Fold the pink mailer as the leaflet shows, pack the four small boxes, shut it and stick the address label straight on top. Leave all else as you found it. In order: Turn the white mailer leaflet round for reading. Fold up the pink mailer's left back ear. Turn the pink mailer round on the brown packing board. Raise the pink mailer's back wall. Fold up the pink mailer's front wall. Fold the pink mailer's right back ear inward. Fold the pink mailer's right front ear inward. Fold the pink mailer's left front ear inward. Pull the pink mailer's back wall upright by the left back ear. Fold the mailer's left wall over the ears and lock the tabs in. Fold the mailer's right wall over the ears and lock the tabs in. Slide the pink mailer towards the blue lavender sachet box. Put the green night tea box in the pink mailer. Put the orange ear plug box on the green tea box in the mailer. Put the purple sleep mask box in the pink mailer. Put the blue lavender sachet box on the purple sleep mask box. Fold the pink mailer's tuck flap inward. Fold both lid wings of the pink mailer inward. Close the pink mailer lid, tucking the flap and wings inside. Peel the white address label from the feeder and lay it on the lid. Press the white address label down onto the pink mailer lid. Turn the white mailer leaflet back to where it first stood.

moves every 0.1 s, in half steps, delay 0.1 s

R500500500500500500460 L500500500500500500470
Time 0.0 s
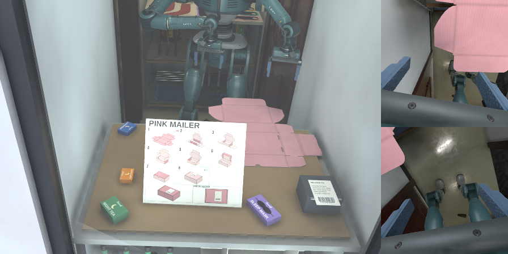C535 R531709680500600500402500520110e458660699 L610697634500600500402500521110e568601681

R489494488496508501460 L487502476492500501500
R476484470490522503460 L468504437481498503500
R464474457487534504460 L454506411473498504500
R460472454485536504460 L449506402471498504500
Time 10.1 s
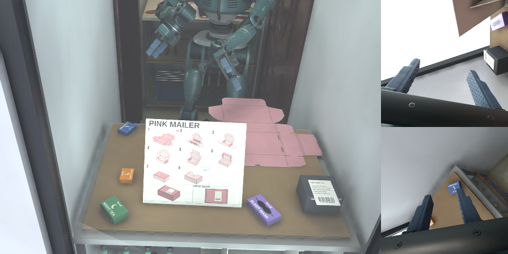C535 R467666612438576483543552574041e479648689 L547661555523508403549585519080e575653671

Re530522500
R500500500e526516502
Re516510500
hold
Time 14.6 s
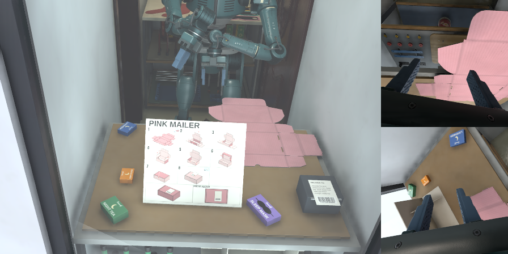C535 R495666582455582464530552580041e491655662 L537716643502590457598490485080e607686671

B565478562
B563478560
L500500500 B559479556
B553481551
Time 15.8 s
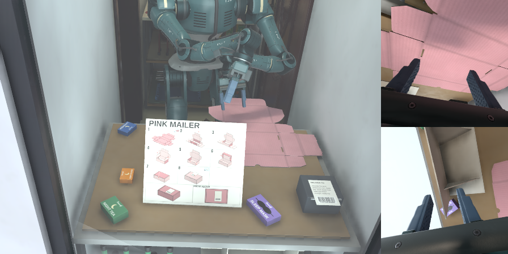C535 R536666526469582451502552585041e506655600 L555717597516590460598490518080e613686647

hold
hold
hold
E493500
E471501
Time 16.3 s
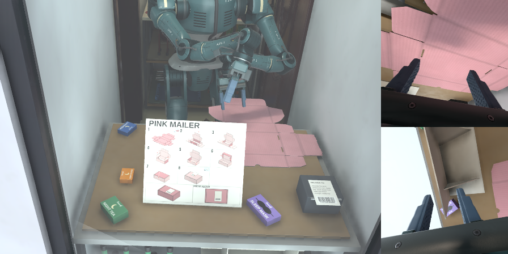C535 R536666526469582451502552585041e506655600 L555717597516590460598490518080e613686647

E438502
E408503
E390503
E393503
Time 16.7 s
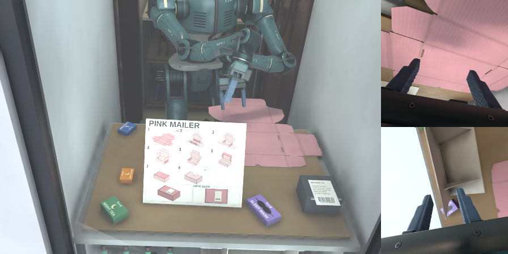C535 R536666526469582451502552585041e506655600 L555717597516590460598490518080e613686647

E416502
hold
hold
hold
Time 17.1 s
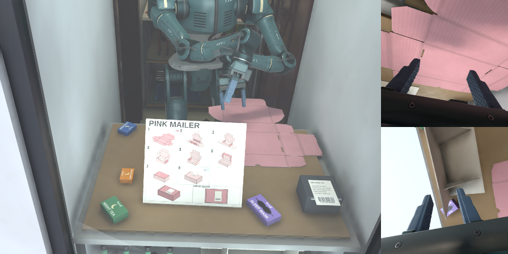C535 R536666526469582451502552585041e506655600 L555717597516590460598490518080e613686647

hold
hold
hold
hold
R492528470
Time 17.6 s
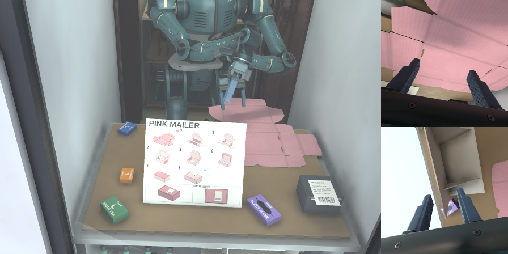C535 R536666526469582451502552585041e506655600 L555717597516590460598490518080e613686647

R484554444
R480562442
R480554456
R480550466
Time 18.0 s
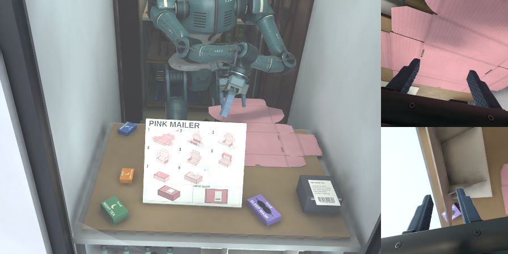C535 R533676516469582452502552586041e506652600 L555717597516590460598490518080e613686647

R482548470
R490530480
hold
R502498500
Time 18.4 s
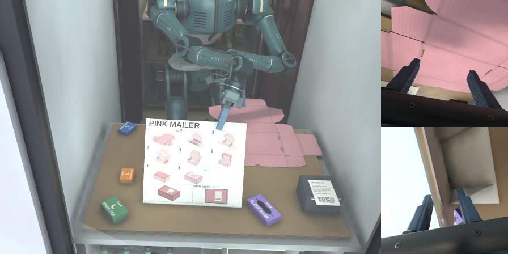C535 R530684511469582452503552586041e505651599 L555717597516590460598490518080e613686647

R500500502498500500460
hold
R498500500500500500500
hold
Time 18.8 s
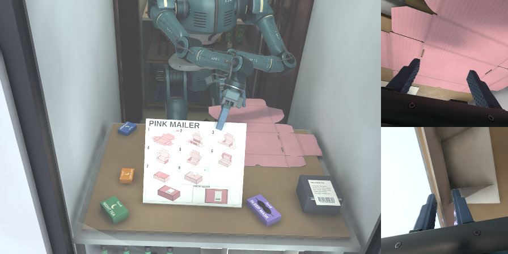C535 R530684511469581451503552585023e505652599 L555717597516590460598490518080e613686647

hold
hold
hold
hold
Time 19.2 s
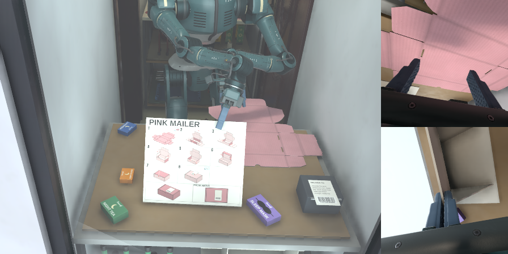C535 R530683511469582451502552585003e505651599 L555717597516590460598490518080e613686647

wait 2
R500482498
R500462498
R502446498
R502448502
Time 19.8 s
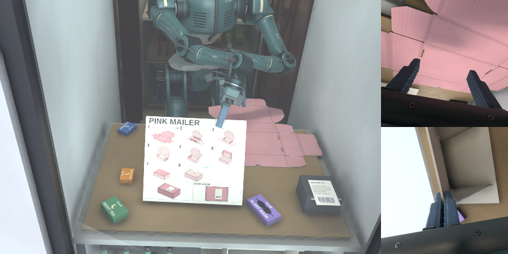C535 R530680511470582451503552586003e505649599 L555717597516590460598490518080e613686647

R502466500
R500486500
hold
hold
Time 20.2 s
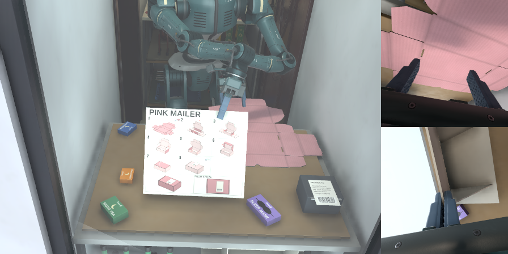C535 R530673511470582451503552585003e506645598 L555717597516590460598490518080e613686647

R490492506498486502500
R480484514498472502500
R470486520500464502500
R468488520500464502500
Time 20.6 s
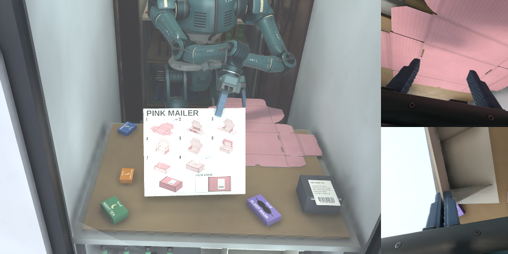C535 R528671513476582447491552585003e501654598 L555717597516590460598490518080e613686647

R470494518500464502500
R468498516500464502500e444544502
R466498514500464500500e442538502
R464498512498464500500
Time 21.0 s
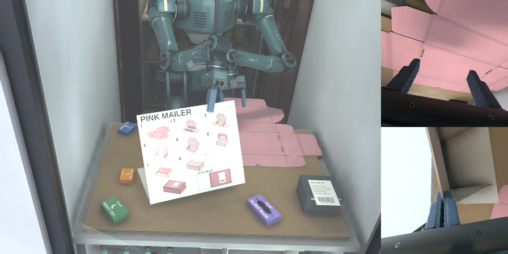C535 R521670517491582443469552580003e490666598 L555717597516590460598490518080e613686647

R464498510498464502500
R464498510498464502500
R462498508500464502500
R462498506500464502500
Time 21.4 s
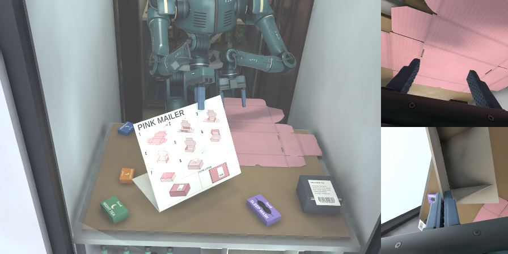C535 R514670519507581442449553568003e479672599 L555717597516590460598490518080e613686647

R462500504500466502500
R462498502498466500500
R460500500498466500500
R458498498498464502500
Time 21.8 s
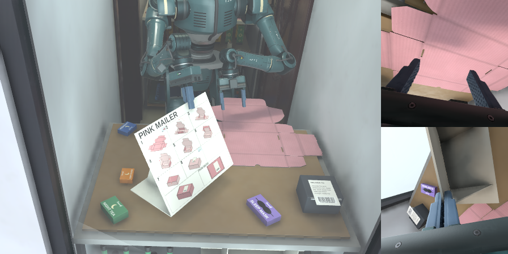C535 R506670520522582447433552553003e469674600 L555717597516590460598490518080e613686647

R458498498498464502500
R460498496498464500500
R460498494498466500500
R460498490498466502500
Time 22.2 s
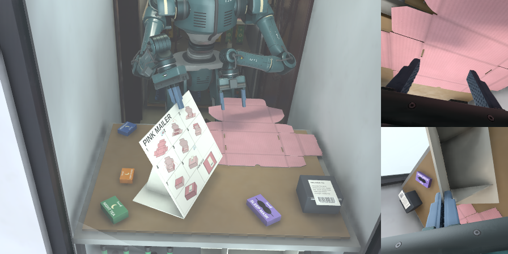C535 R497670519535581454421552533003e461673600 L555717597516590460598490518080e613686647

R462498488498464502500
R462500488500464500500
R460500486500464500500
R462504484498464500500
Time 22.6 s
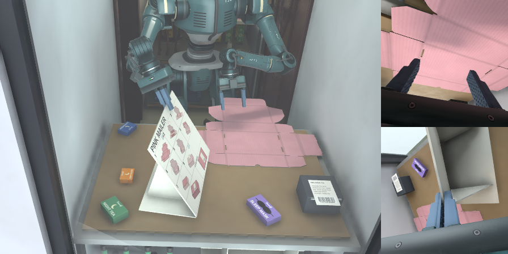C535 R489671517546582465415552511003e456668598 L555717597516590460598490518080e613686647

R464518482498464500500
R466534482498466502500
R474552486498476502500
R484562492498486500500
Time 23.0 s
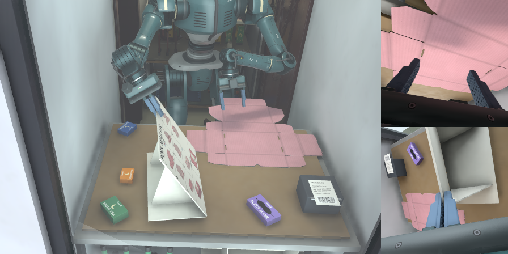C535 R482676513553582478415552489003e454659595 L555717597516590460598490518080e613686647

R494550498
R500522498500496500537
R500504500
hold
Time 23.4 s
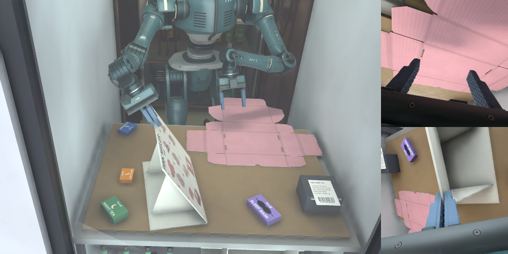C535 R481683512554582480416552485008e454659595 L555717597516590460598490518080e613686647

hold
R500500500
hold
hold
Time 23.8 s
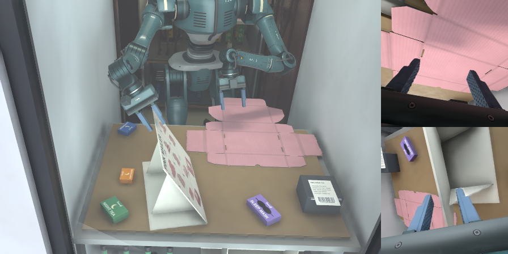C535 R481684512554582480416552485040e454659595 L555717597516590460598490518080e613686647

hold
R478462510 L512504502
R462424522500498500540 L524508504
R482402532494492502540 L530510506
R522410538492482504540 L528508504
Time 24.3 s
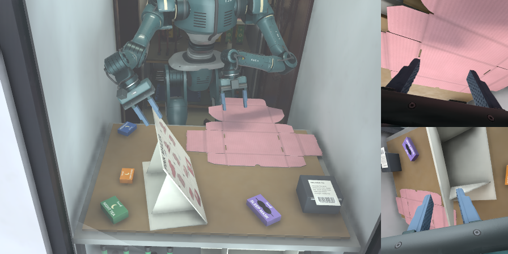C535 R477676514554582480416552484043e451657595 L557717597516590460598490518080e615686649

R554424542488476506538 L518506502
R570440544486474508500e496500502
R576486550486474508500e482520512
R578528552486474508500e476536520
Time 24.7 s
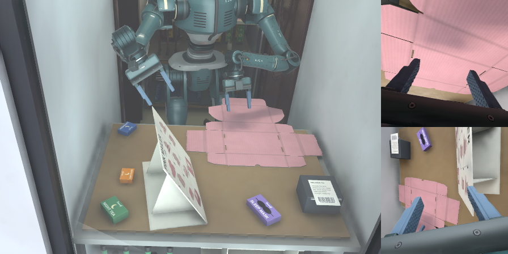C535 R485660523553582481417546468079e451657595 L561719598516590460598491518080e618686651

R580560550486474506500e480550524
R578568548488474506500
R576570548488476506500
R576570548486476506500
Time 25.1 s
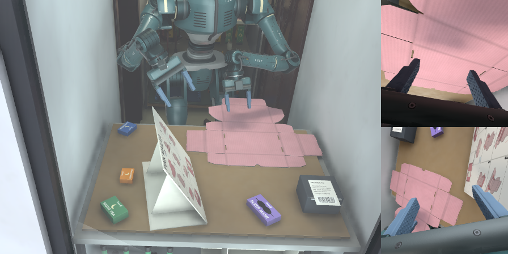C535 R501669533552584482423537449090e447665600 L561719598516590460598490518080e618686651

R574570548486476506500
R574568548488476508500
R574566548488476508500
R576568548488476506500
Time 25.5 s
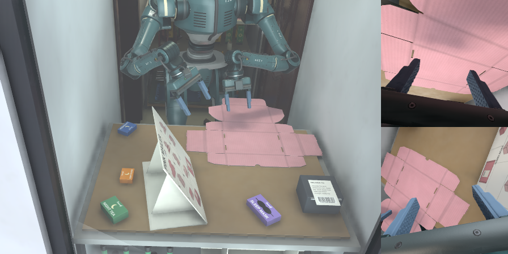C535 R517683543551584483431528433090e450676604 L561719598516590460598490518080e618686651

R574568548486476506500
R574568548486476506500
R574566548488476508500
R576568548488476508500
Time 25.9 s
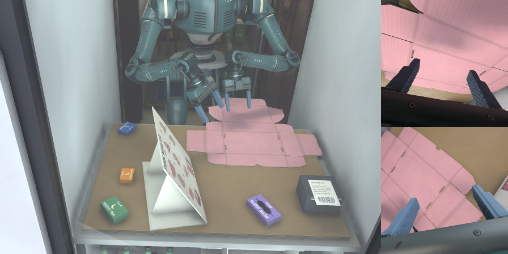C535 R532697554550585483443517420090e455683608 L561719598516590460598490518080e618686651

R576568548486476506500
R574568548486476506500
R572566548488478508500
R568562544488480508500
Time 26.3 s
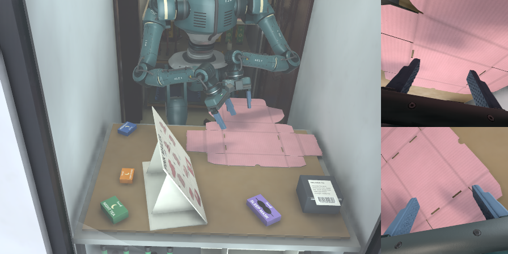C535 R548712564548586483457506410090e462689611 L561719598516590460598490518080e618686651

R544540528492486504500
R516514510
hold
hold
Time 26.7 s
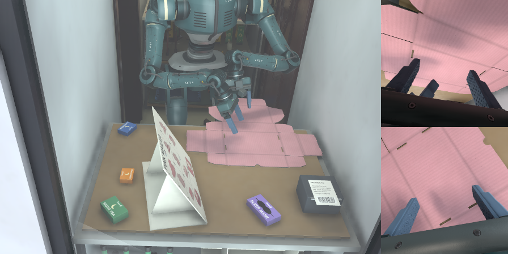C535 R558720570547587483466500406090e468691613 L561719598516590460598490518080e618686651

R500500500 B499500499
B497496489
B493490472
B490485455
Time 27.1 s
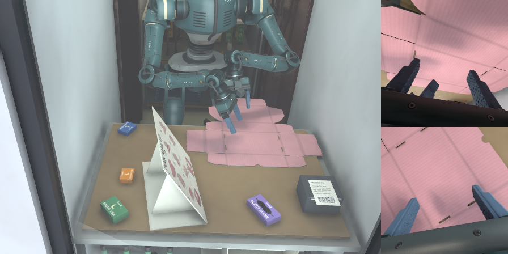C535 R554720570546587482464500407090e466691614 L559719598515590460598491516080e617686650

B488482447
B488483450
B491487463
B496494483
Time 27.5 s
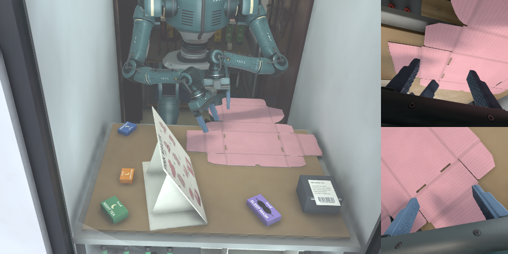C535 R528720570544587476451500413090e448691626 L536719597510590458600490502080e603686641

hold
hold
hold
hold
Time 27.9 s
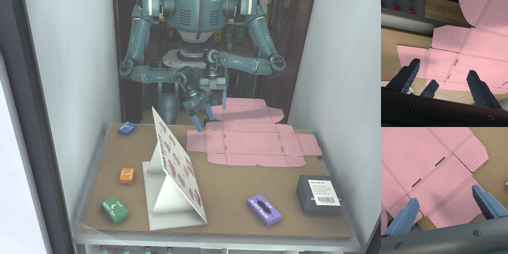C535 R526720570543587475450500413090e444691628 L534719597509590458600490500080e599686639

hold
hold
E502501
E519504
E548509
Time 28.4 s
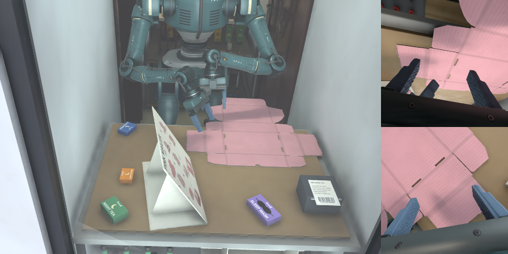C535 R525720570543587475450500413090e444691628 L534719597509590458600490500080e599686639

E578514
E595517
E591516
E565511
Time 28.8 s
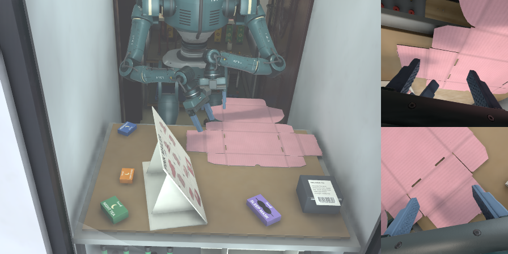C535 R525720570543587475450500413090e444691628 L534719597509590458600490500080e599686639

hold
hold
hold
hold
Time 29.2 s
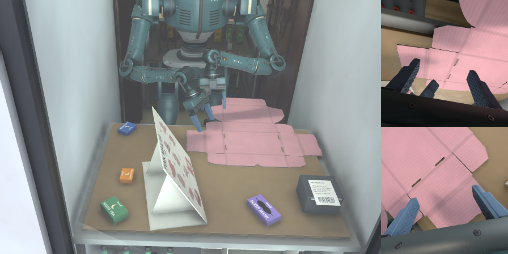C535 R525720570543587475450500413090e444691628 L534719597509590458600490500080e599686639

hold
hold
R503530499 L503534497
R503560497 L504566493
R503576497 L507584490
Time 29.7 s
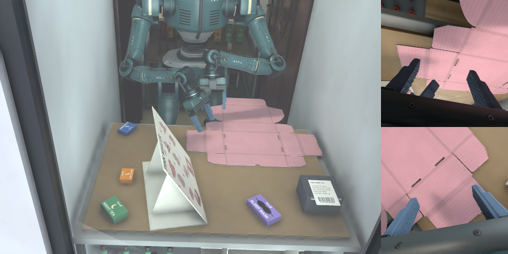C535 R526722570543587475450500413090e445692629 L534721596509590458600490500080e600686639

R502568494498498499500 L505578491
R501552498 L502560494
R500532500 L501536498
R501526504 L500520500
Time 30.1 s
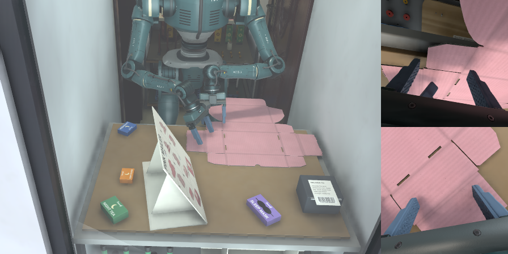C535 R526736569544587475451500413090e446695632 L535737595509590458600490500080e600690643

R500528506 L499514502
R500526506 L500510500
hold
hold
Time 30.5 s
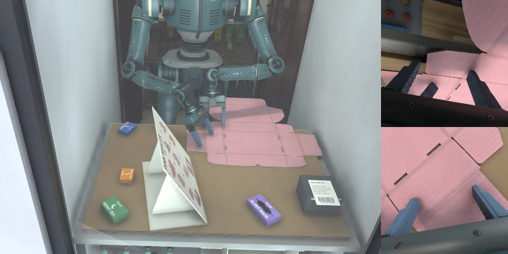C535 R526738569545586474451500413090e446696633 L535739595509590457600491500079e600690644

L510508501
L521506500
L529506501
L530502499501498496500
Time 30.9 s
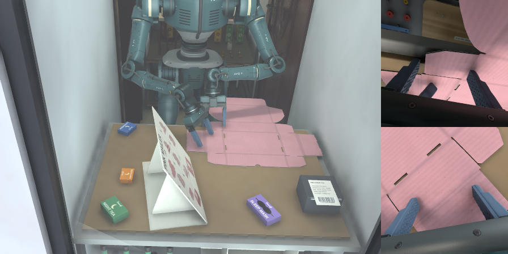C535 R526738569545585474451500413090e446696633 L536739595507590457600492500080e602690645

L522494497
L520484498
L518472497
L520464498
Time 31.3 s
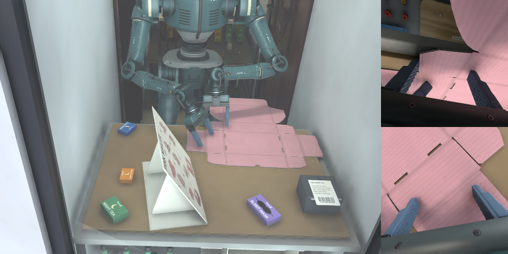C535 R526738569545585474450500413090e446696633 L539737595507590457600492500081e605689646

L525456502
L532450504
L542454505
L545462504501500498460
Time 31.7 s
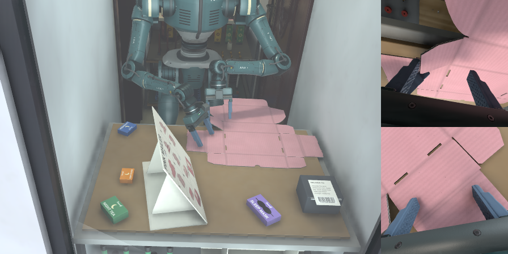C535 R526738569545585474450500413090e446696633 L542728596508590457600491500080e608686644

L528488503500500500460
L506514500501500504460
L494532500502500507460
L494534500500500506460
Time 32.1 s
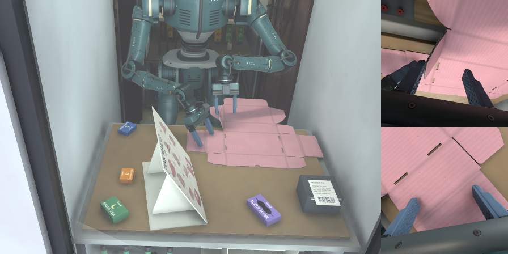C535 R526738569545585474450500413090e446696633 L547725597507590458600492500059e613684646

L494534500500500506460
L494534500500500506460
L494534500500500506500
L494532500500500506500
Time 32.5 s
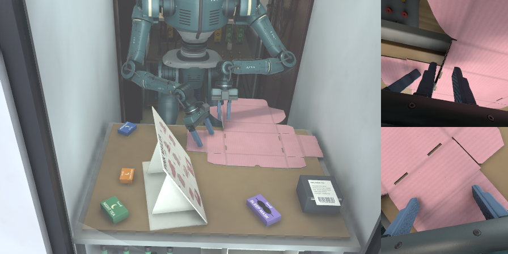C535 R526738569545585474450500413090e446696633 L546732597503591458600497500023e613686649

L496520499
hold
hold
R498486506503500505460
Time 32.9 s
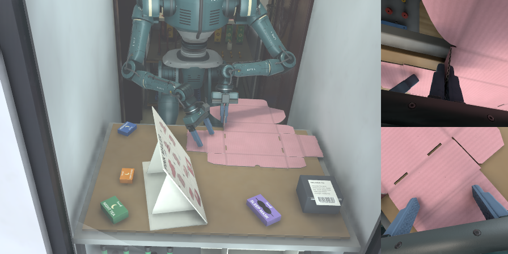C535 R526738569545585474450500413090e446696633 L546735597502590457600498500003e614687651

R498446506503500505460
R499408496496506499460
R494402494494512498460
R490416493491522495460
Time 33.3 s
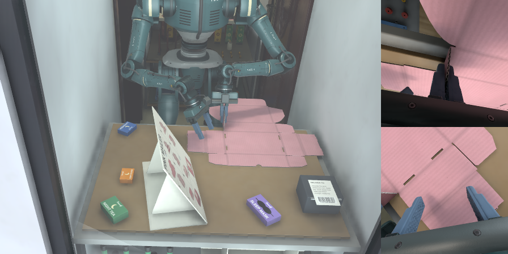C535 R526728570544586474449500414068e445694631 L546735597502590457600498501002e613687650

R488432492490530493460
R487444494488534492460
R488442492487534494460
R488442492487532494500
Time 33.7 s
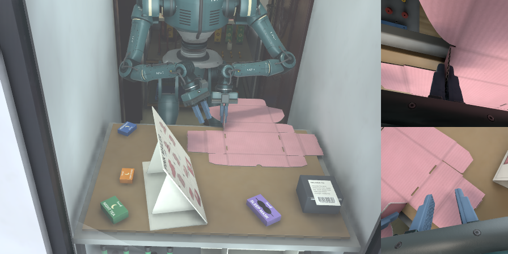C535 R524712569541582459433496426032e443694631 L546735597502590457600498501002e613687650

R486444491488532492500 L494508500505500504500
R486444491488534492500 L497502497518502504500e492500491
R486444491488534492500 L502496494533504502500
R486442491485534493500 L502494492540504500500
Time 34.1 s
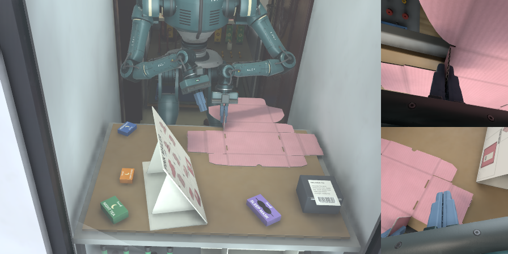C535 R521700567533575443417494444000e445694631 L546735597501592461600499501002e613687650

R485442493485532493500 L501496490540502500500
R485442493488532492500 L494498492540494500500
R485442493488534492500 L487500494537488501500
R483444493487534494500 L480500498535480503500
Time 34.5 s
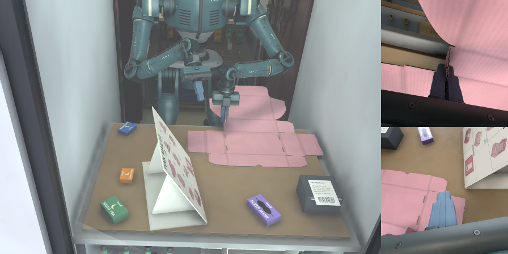C535 R518688566522568430406495466000e450694630 L546733595501599486600500501002e608684643

R483444495487534494500 L477502501532474504500
R483442495488534492500 L477504499530470503500
R485446495488530492500e527480481 L479504493530468505500
R490466497493518496500e515484486 L484504484529466507500
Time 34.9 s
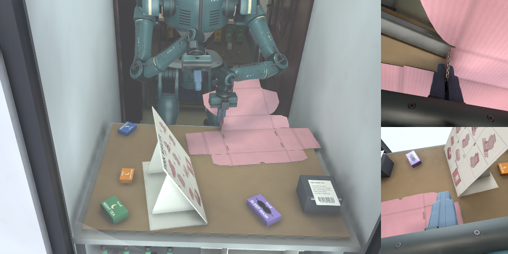C535 R514676565506560420400499491000e457692627 L542731594499600505599500517002e600684637

R497488497498508499500 L490506478527466507500
R501502498 L495508469525466508500
L501508458523464507500
L506510449518464508500
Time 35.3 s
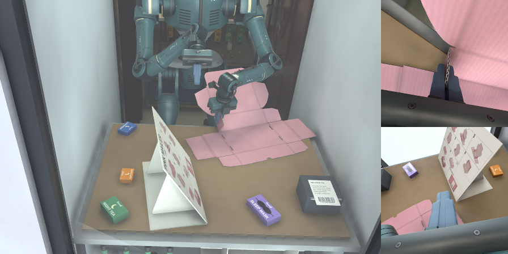C535 R513671565501557418400500500000e459690625 L539730590490597522592500539002e593683633

L508512442513462506500
L511512439505462504500
L512514437499460502500
L511514439498460499500
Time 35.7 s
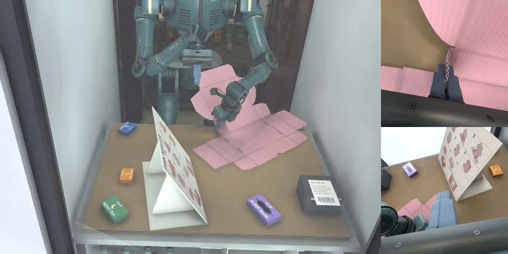C535 R513671565501557418400500500000e459690625 L540730579479594528579499562002e587679629

L513514439498460499500
L513514445497462501500
L515514452497464501500
L512514470497476501500
